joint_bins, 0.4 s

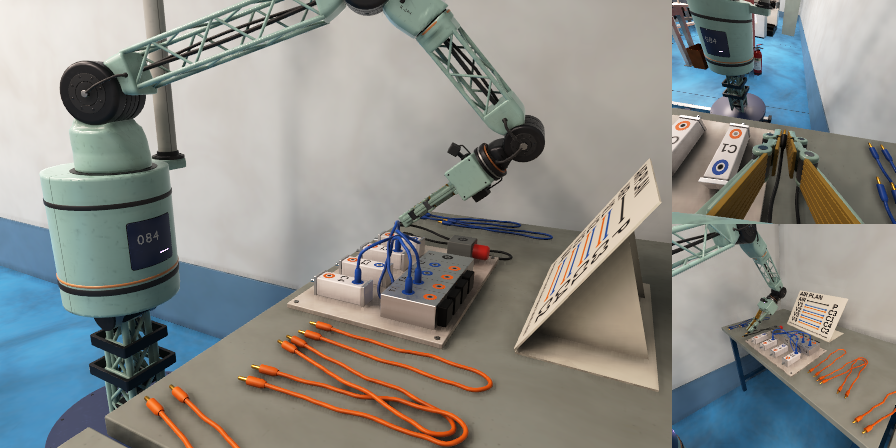R joints -24 66 72 19 89 13, 651 396 873, -76 3 -64, 0 100 5, 11. Torso joints 155. Base. Camera 1077 -735 1208, -48 83 -29, 87 50 0

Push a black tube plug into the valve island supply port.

130 102 157 116 89 88 0 128 128 128 128
